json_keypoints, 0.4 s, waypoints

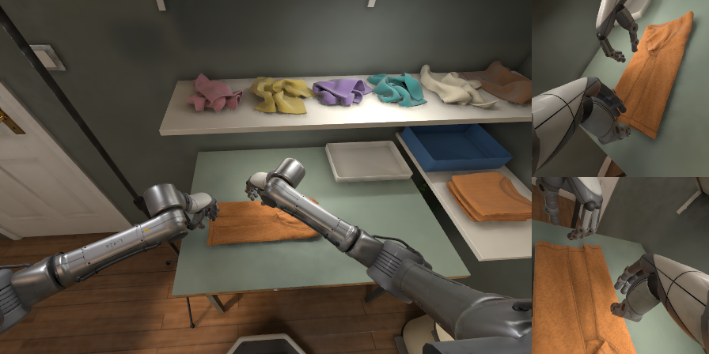R 613 -6 881, 0 -1 -100, 70 72 -1, 27, tips 15 29 134, 25 72 135, 6 72 135, -11 73 132. L 534 172 880, -9 7 -99, -80 58 11, 27, tips 15 -29 134, 24 -72 135, 7 -72 135, -11 -73 131. Base. Camera 133 -3 1574, 65 -4 -76, -6 -100 0
{"right": {"points": [613.5, -4.9, 1000.7, 596.6, -22.5, 880.9, 629.2, 11.1, 880.5], "thumb": [15.1, 29.1, 133.8], "index": [24.8, 72.4, 135.2], "middle": [6.5, 71.9, 135.1], "ring": [-11.2, 73.0, 131.6]}, "left": {"points": [544.9, 163.2, 999.0, 515.5, 185.4, 882.4, 553.1, 158.2, 877.2], "thumb": [15.0, -29.0, 134.1], "index": [24.4, -71.9, 135.2], "middle": [6.9, -71.9, 135.0], "ring": [-11.1, -72.6, 131.4]}, "base": [0.0, 0.0, 0.000]}

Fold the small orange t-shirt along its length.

{"right": {"points": [617.1, 98.8, 985.5, 606.9, 77.6, 865.5, 627.1, 119.9, 865.5], "thumb": [15.4, 29.0, 133.8], "index": [24.8, 72.5, 135.2], "middle": [6.7, 71.4, 135.1], "ring": [-11.1, 73.1, 131.6]}, "left": {"points": [523.3, 170.5, 986.4, 509.7, 195.3, 867.5, 531.2, 154.0, 865.6], "thumb": [15.5, -28.9, 134.1], "middle": [6.8, -71.9, 135.0]}}
